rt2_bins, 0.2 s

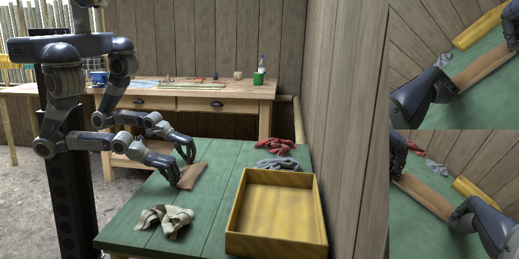R 396 -90 24, 33 10 -94, 93 11 34, 0, tips 13 40 125, 21 50 126, 4 49 126, -13 47 121, -28 49 109. L 398 105 23, 33 -10 -94, -93 11 -34, 0, tips 10 -42 124, 18 -49 125, 4 -49 127, -13 -47 122, -28 -49 109. Base. Camera 776 -1149 580, -26 92 -30, 97 26 -2

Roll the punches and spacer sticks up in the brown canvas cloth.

0 130 129 127 127 143 130 255 128 128 128 128 128 128 128 128 128 128 128 128 128 128 128 130 127 128 130 144 126 254 128 128 128 128 128 128 128 128 128 128 128 128 128 128 128 128 128 128
